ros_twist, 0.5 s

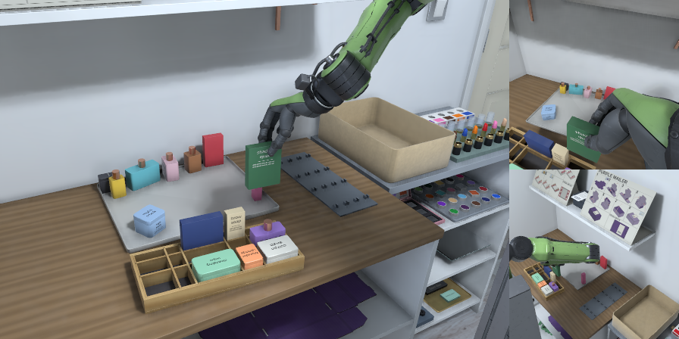R 310 -436 244, 40 1 -92, 8 -100 2, 15, tips 15 33 125, 21 64 126, 4 63 125, -10 40 66. Base. Camera 656 358 662, -32 -82 -48, -93 36 2

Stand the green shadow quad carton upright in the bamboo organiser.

twist: {linear: {x: 0.000, y: 0.000, z: -0.028}, angular: {x: 0.00, y: 0.00, z: 0.00}}
gripper: {position: 0.000}
thumb: {thumb_x: 0.000, thumb_y: 0.000, thumb_z: 0.000}
index: {index_x: 0.000, index_y: 0.000, index_z: 0.000}
middle: {middle_x: 0.000, middle_y: 0.000, middle_z: 0.000}
ring: {ring_x: 0.000, ring_y: 0.000, ring_z: 0.000}
cmd_vel: {linear: {x: 0.000, y: 0.000}, angular: {z: 0.000}}
